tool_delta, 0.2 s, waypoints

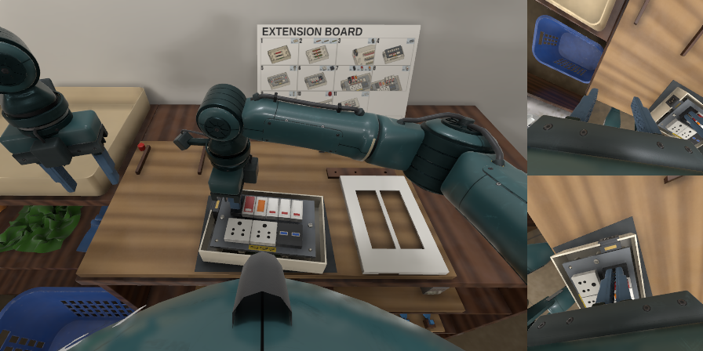R -55 418 300, 0 100 1, 13 -1 99, 5. L -299 341 289, 0 100 -1, 97 0 25, 60. Base. Head 0 49. Camera 506, 0 75 66, 100 0 0

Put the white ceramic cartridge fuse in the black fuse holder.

R500500502500500497495 L500500500 B500500500 E500500
